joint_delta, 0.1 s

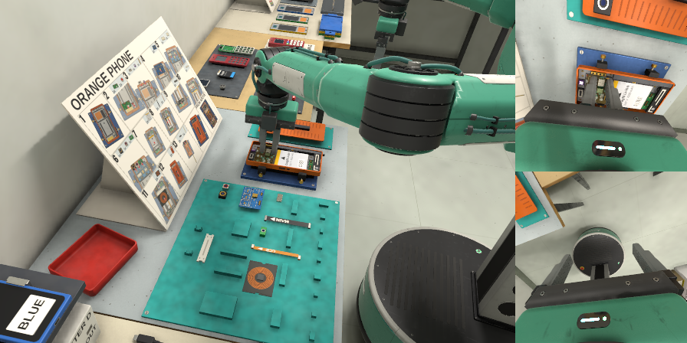R joints 91 36 -79 124 97 -99 88, 440 -105 959, 0 0 -100, 0 -100 0, 110. L joints 101 41 -113 94 98 -74 -31, 629 241 841, 0 0 -100, -99 -16 0, 17. Torso joints 537. Base. Camera 423 982 1406, 23 -73 -64, -94 -34 6

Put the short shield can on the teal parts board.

L499501500501499501500501 B500500500
